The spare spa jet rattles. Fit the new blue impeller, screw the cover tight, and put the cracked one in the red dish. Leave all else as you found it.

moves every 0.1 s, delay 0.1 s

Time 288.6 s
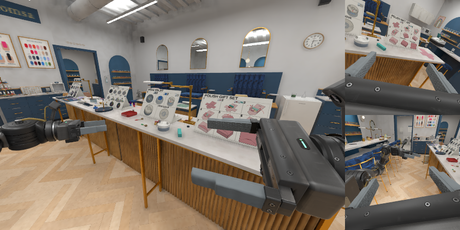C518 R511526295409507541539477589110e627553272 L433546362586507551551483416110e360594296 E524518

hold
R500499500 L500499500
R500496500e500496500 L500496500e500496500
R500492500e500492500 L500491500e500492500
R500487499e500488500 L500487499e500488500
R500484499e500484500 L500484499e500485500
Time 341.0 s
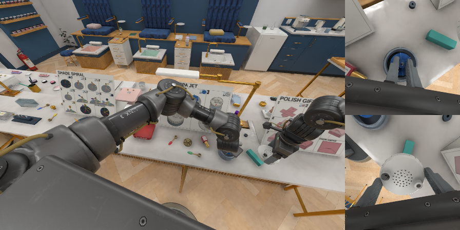C548 R614640314500600500559500581092e639539268 L577651329543584533560500420016e496569333 E520548

L500504500
L500505500
L500505500
L499505500
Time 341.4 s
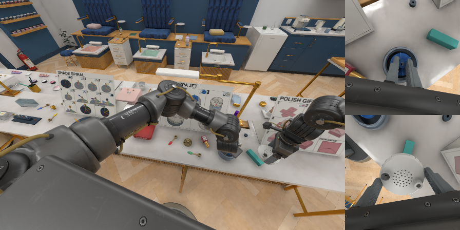C548 R614640314500600500559500581092e639539268 L577653329543584533560500420016e496570332 E520548

L499505500
L499506500
L500506500
L500505500
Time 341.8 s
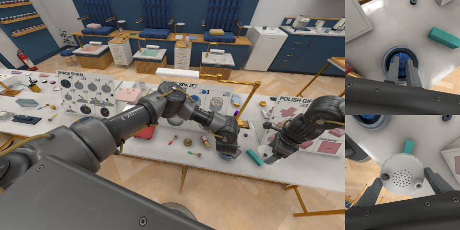C548 R614640314500600500559500581092e639539268 L577656329543584533560500420016e496571332 E520548

L500505499
L499505499
L500505500
L500505500
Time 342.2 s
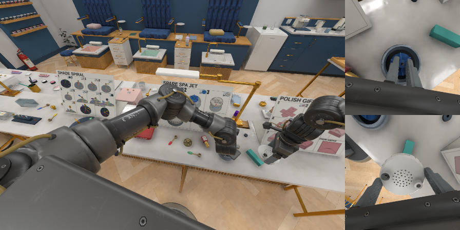C548 R614640314500600500559500581092e639539268 L577658329543584533560500420016e496573332 E520548

hold
L499502500
L499500500
hold
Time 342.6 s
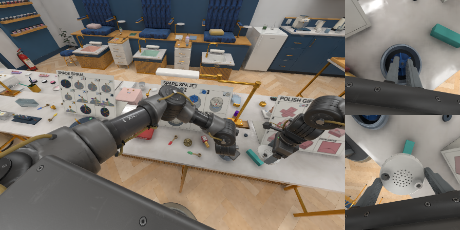C548 R614640314500600500559500581092e639539268 L577659329544584533560500420016e496574331 E520548

hold
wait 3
L500500500500500500516
hold
hold
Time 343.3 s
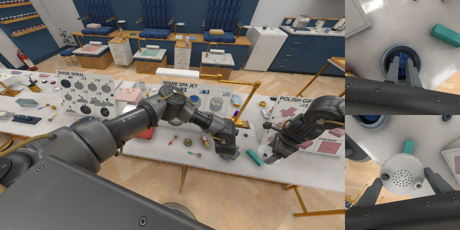C548 R614640314500600500559500581092e639539268 L577659329543584533560500420016e496574331 E520548

hold
hold
hold
L499493500
L499482500
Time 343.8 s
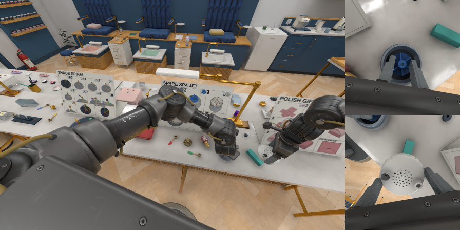C548 R614640314500600500559500581092e639539268 L577659329543584533560500420032e496574331 E520548

L499477499503498496524
L497481497508496491500
L495489494511495488540
L494495494512494487540
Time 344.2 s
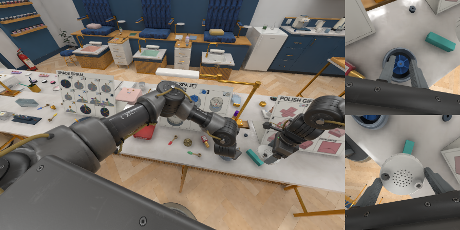C548 R614640314500600500559500581092e639539268 L576651328549577540563501422032e494571333 E520548

L494499494512494486540
L494501495512494486540
L495503495512495486540
L496507496513496486540
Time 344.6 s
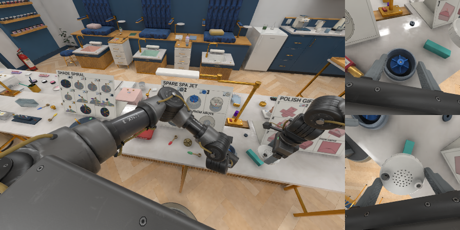C548 R614640314500600500559500581092e639539268 L574651325558558557570500428072e494576332 E520548

L497509497512498487531
L498509499511499489500
L499506500508500493500
hold
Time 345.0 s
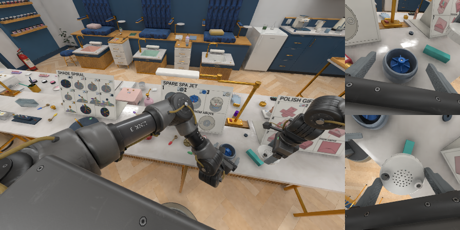C548 R614640314500600500559500581092e639539268 L573654325565537566571500430110e501577326 E520548

hold
hold
R488500504 L500508501
R475501509 L501515502499500500500
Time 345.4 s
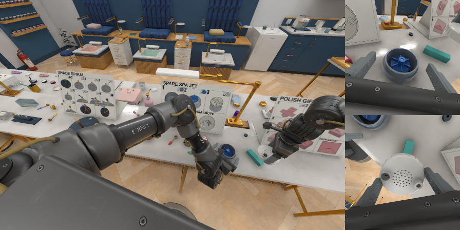C548 R614640314500600500559500581092e639539268 L573655325565536567571500430110e503577324 E520548

R461503514 L502519503
R453503517 L503517505500500500494e504507493
R447503519 L504514505e502507495
R446503519 L504510505e502505496
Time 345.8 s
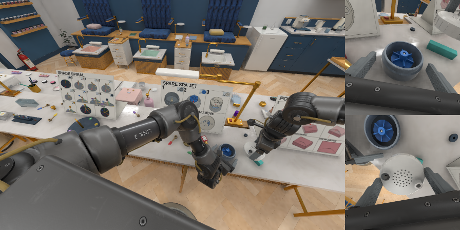C548 R597642320500600499559500581092e631540278 L574662326565536567571500430104e505579321 E520548

R448504518 L503506503e502502498
R455506516501501501500 L501502501500500500475
R471512510
R488516504
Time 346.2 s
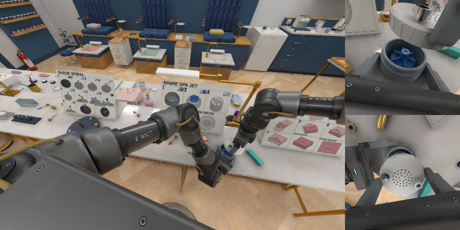C548 R577644327500600500560500580092e617543290 L575664327565536567571500430090e507581319 E520548

R498512501
hold
hold
hold
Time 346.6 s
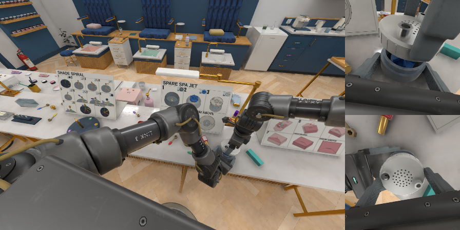C548 R576648328499600500560500580092e614547292 L575664327565536567571500430090e506581319 E520548

hold
hold
R500500499
hold
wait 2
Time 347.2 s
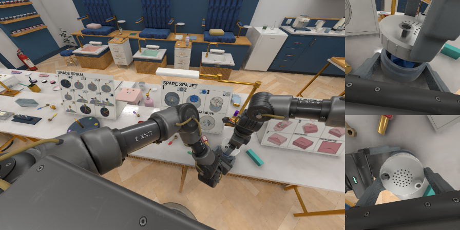C548 R576648328499600500560500580092e615547292 L575664327565536567571500430090e506581319 E520548

hold
L500499499
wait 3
R500504500
R500508500
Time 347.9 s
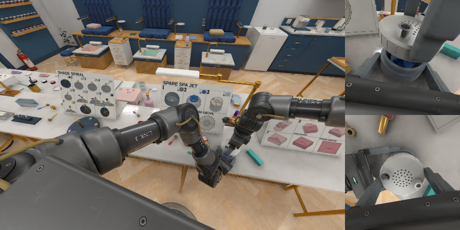C548 R576648328499600500560500580092e615547292 L575664327565536567571500430090e506581319 E520548

R500512500 L500499500
R500512500
R500510500
R499507500
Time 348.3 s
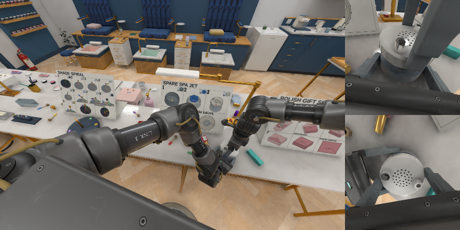C548 R576653328500600500560500580092e614550293 L575664327565536566571500430090e506581319 E520548

R499506500
R500505500
hold
hold
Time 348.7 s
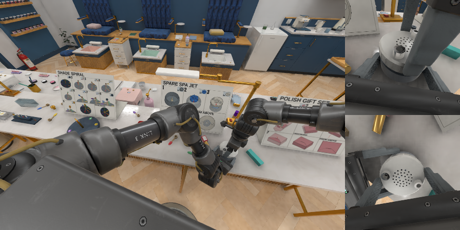C548 R576655328500600500560500580092e614552293 L575664327565536567571500430090e506581319 E520548

hold
R499502499
R499505500500501499500
R500504500500508499500
R500502500500517500500
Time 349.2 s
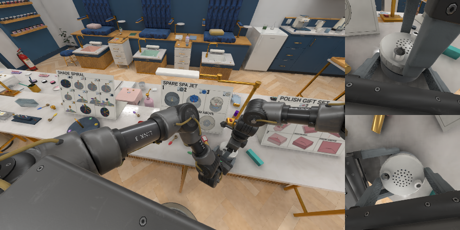C548 R576656328500600500560500580092e614553293 L575664327565536566571500430090e506581319 E520548

R500502500500528500500e501506500
R500502500500537500500
R500502500500545500500
R500502500500551500500
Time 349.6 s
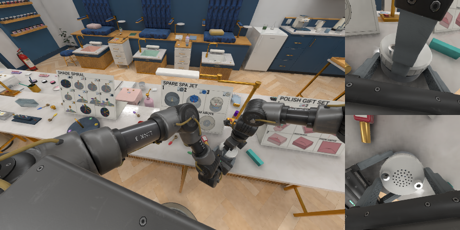C548 R576657328500600500585500553092e614555293 L575664327565536566571500430090e506581319 E520548

R499502500500554500500
R499502500500556500500e502511498
R499501500500555500500
R499501500500555500500
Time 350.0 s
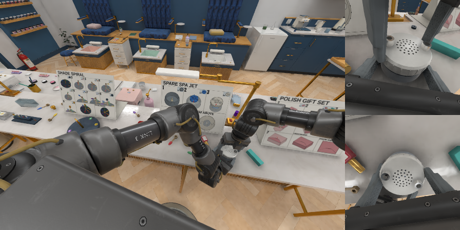C548 R576656328500600500598500481092e616560291 L575664327565536566571500430090e506581319 E520548

R499501500500555500500
R500501500500555500500e500502500
R500501500500555500500
R499501500500555500500e499498501
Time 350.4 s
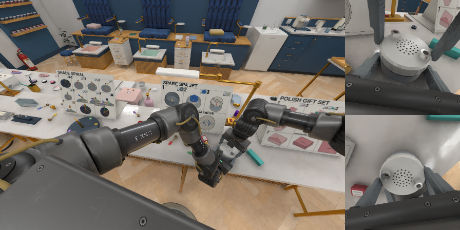C548 R576656328500600500556500417092e617563290 L575664327565536567571500430090e506581319 E520548

R499501500500555500500e499498501
R499501500500554500500
R499501500500555500500e499503500
R499501500500554500500e498502501
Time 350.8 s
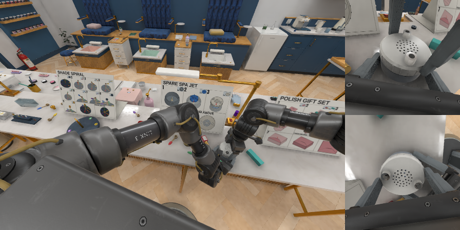C548 R576656328500600500479500402092e617563290 L575664327565536566571500430090e506581319 E520548

R499501500500555500500e499497501
R499501500500554500500e499500501
R499501500500555500500
R499501500500554500500e499502500
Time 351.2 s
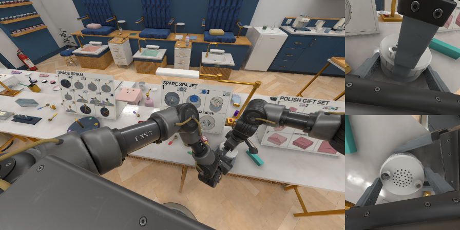C548 R576657328500600500416500446092e616563291 L575664327565536566571500430090e506581319 E520548

R500501500500554500500e500499500
R500501500500553500500
R499501500500544500500
R499501500500534500510
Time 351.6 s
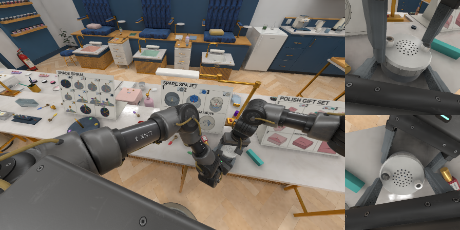C548 R576657328500600500402500520092e617564291 L575664327565536566571500430090e506581319 E520548

R500501500501519500508
hold
R500500500500501500500
R499499500500498500500
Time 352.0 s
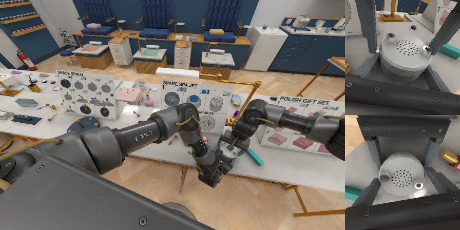C548 R576657328500600500414500550100e617567290 L575664327565536566571500430090e506581319 E520548

R499499500500488500500e499493502
R500498500500476500500
R500498500500464500500
R500499499500456500500
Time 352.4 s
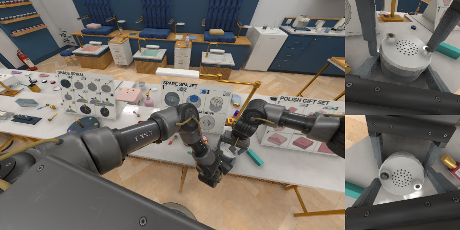C548 R576657328500600500406500535100e617564290 L575664327565536566571500430090e506581319 E520548

R499499500500452500500
R499499499500451500500e497489504
R499499500500451500500
R500499500500452500500
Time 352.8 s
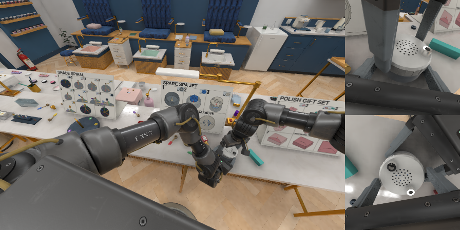C548 R576657328500600500405500469100e616561291 L575664327565536567571500430090e506581319 E520548

R500500500500452500500
R500501500500451500500e496490503
R500501499500452500500
R500501500500453500500
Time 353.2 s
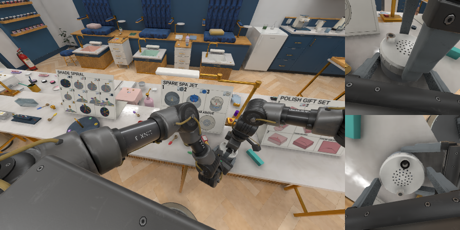C548 R576657328500600500448500415100e615557292 L575664327565536567571500430090e506581319 E520548

R500500500500461500500e496491503
R500500500500471500500
R499500500500485500500
hold
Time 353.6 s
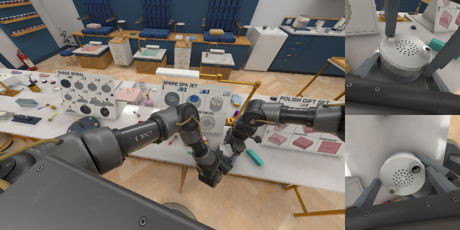C548 R576657328500600500502500400100e613554293 L575664327565536566571500430090e506581319 E520548

R500499499
R500499499501500500479
hold
hold
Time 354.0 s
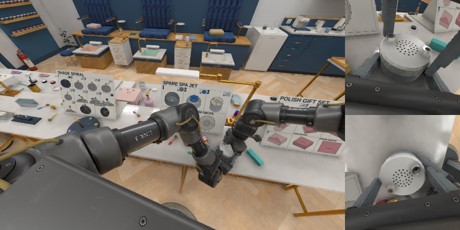C548 R576657328500600500507500400100e613553293 L575664327565536566571500430090e506581319 E520548

R500500500
hold
hold
R500500500500511500500
R500500500500523500500
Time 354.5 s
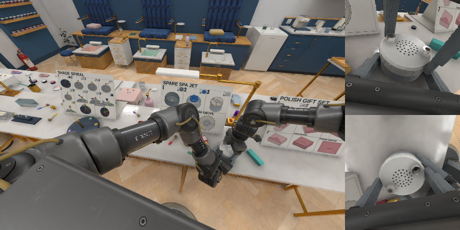C548 R576657328500600500505500400092e613553293 L575664327565536566571500430090e506581319 E520548

R500500500500537500500
R500500500500546500500e502509499
R500500500500551500500
R499500500500551500500
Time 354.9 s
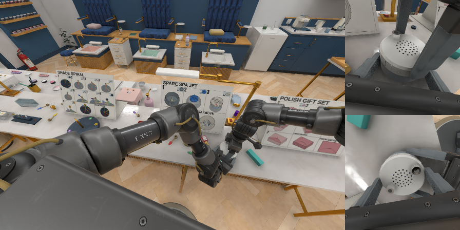C548 R576657328500600500451500413092e615556292 L575664327565536566571500430090e506581319 E520548

R499500500500552500500e503510497
R500500500500551500500
R500500500500546500500
R500500500500540500500
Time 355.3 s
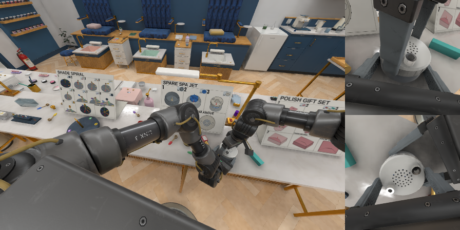C548 R576657328500600500405500468092e616560291 L575663327565536566571500430090e506580319 E520548

R500500500500532500500
R499500500500526500500
R499500499500519500500e500502499 L499499500500499500500
R499500499500515500500
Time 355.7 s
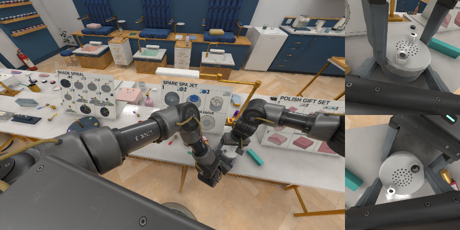C548 R576657328500600500400500510092e616564291 L575664327566536566570500429090e507580319 E520548

R499500500500511500500
R499501500500507500500
R499500500501506500500 L500499501
R499500500501506500500
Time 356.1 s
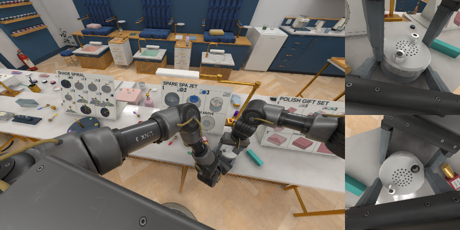C548 R576658328500600500402500521091e616565290 L575665327567536565570500429090e507580319 E520548

R499500499500506500500
R499500499500506500500
R499500500500507500500
R500500500500499500500 L500500500500499500500e499502500
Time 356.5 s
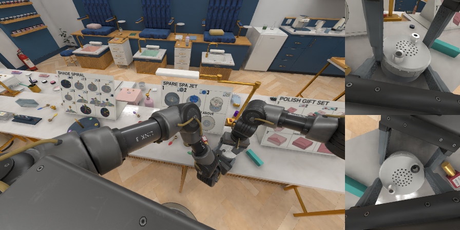C548 R576658328501600500403501525091e616566290 L575664327568537564569500428090e507579319 E520548

R499500500 Le499503500
Le499502499
hold
hold
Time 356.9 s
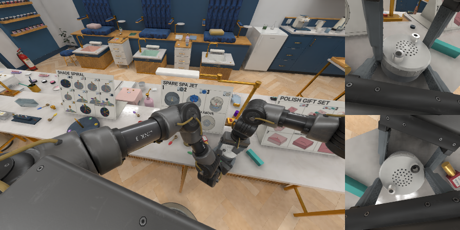C548 R576657328501600500403501525091e616565290 L575664327567537565570500429090e507579319 E520548

R499500499500500500513 L500500500500501500514
Le499498499
Le501497498
hold
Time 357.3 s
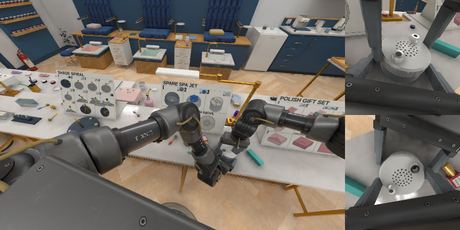C548 R576657328501600500403501525101e617565290 L575664327567537565570500428104e507579319 E520548

Le502497497
hold
R500495500 L496497496
R500485500e502487500 L490492490500500500503e492499508
R501476500501500500500e504477499 L484486486500500500505e487498513
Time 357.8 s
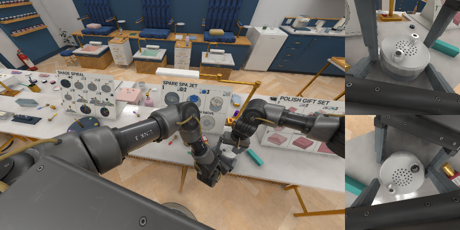C548 R576656328501600500403501525104e616565290 L574663326567537564569500428104e506579320 E520548

R504469499502500500500e508468497 L478482483499500500500
R510467495505500499500e516467490 L471481487497500503500
R521468490510500499500 L466480499493500507500
R527473488514500499503 L464480509490500510500
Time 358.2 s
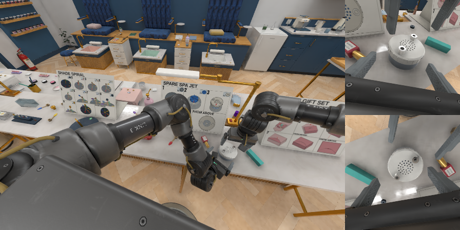C548 R579644326502600506403500524104e620554289 L564656320566541563569500428109e500578327 E520548

R527478488514500498500 L468483514490500510500e431513534
R525481489513500498500 L470486514490500509489e423533522
R521483491511500499500 L474489514492500508500e430548506
R518486492509500499500 L476492514493500507500e444554490
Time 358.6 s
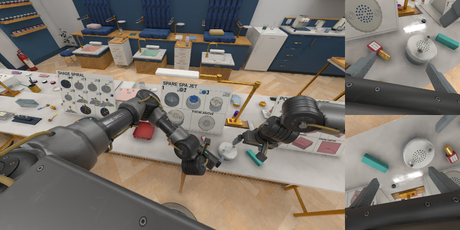C548 R590635321504597526403497524107e634548275 L551650326558559556570499428108e471585341 E520548

R516487492508500499500 L480494513494500507500e464552479
R516489492508500499503 L480496513494500507483e483542476
R515490493507500499500 L477498516492499508500e498510494
R513491495506500499500 L473499520491499509500e500470518
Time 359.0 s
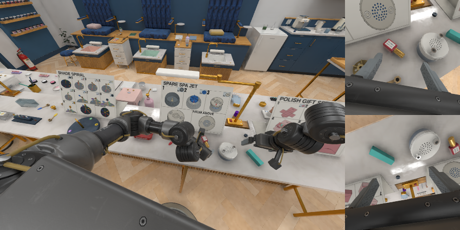C548 R597630318505593537403496524110e642546264 L542648331552570549569499428081e454606335 E520548

R509493497505500499500 L470500524490499511482e493450530
R504496499 L466502527489499513500e485448529
L468502525489499512487e483455522
L474501520491499510500e485463517
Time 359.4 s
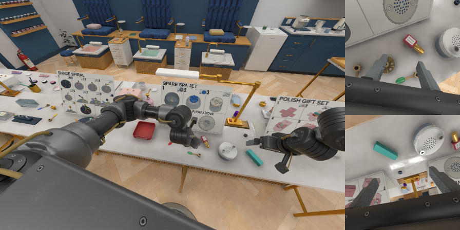C548 R600627317506590542403495523110e646546258 L529648341540583539570500429056e450592344 E520548

L483501512493500507500e490474511
L492500506e495486505
hold
hold
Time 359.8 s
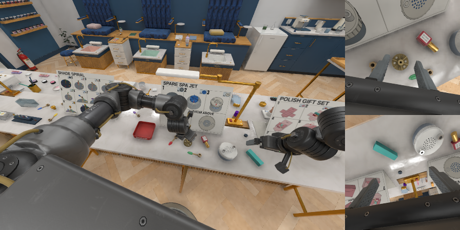C548 R600627317506591542403495524110e646546258 L523648345533589532570499429054e445580348 E520548

R500500500
L499501500500499500488
L500507500e501500500
L501515500500499500478e502499500
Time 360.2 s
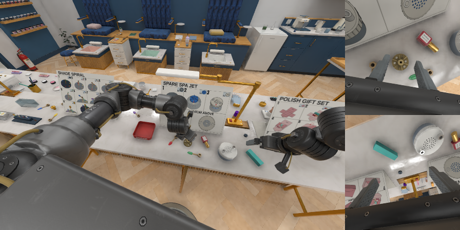C548 R600627317506591542403495524110e646546258 L523649345532589532571500430050e446580348 E520548

L501519500e500504499
L500520500
L499519500
L499515500
